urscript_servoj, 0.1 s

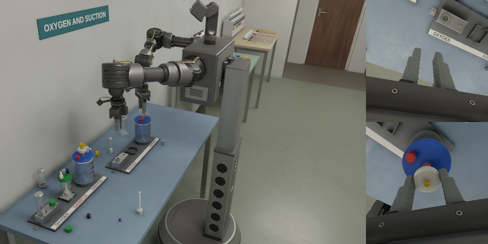R joints 96 -11 -110 97 -69 3 -32, 406 58 228, 0 0 -100, 77 -64 0, 40. L joints 115 65 -124 135 -75 -1 -12, 358 399 283, 0 0 -100, 20 -98 0, 21. Torso joints 883. Base. Camera -401 1607 1052, 30 -84 -46, -93 -36 6
servoj([1.6731, -0.1896, -1.9121, 1.7008, -1.2008, 0.0585, -0.5670]) # right
rq_move(162) # right
servoj([2.0003, 1.1371, -2.1605, 2.3559, -1.3106, -0.0107, -0.2074]) # left
rq_move(206) # left
set_torso([0.883])
set_base([0.000, 0.000, 0.0000])

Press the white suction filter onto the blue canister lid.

servoj([1.6418, -0.1951, -1.9354, 1.6847, -1.1865, 0.0312, -0.5785]) # right
rq_move(184) # right
set_base([0.000, 0.000, -0.0003])
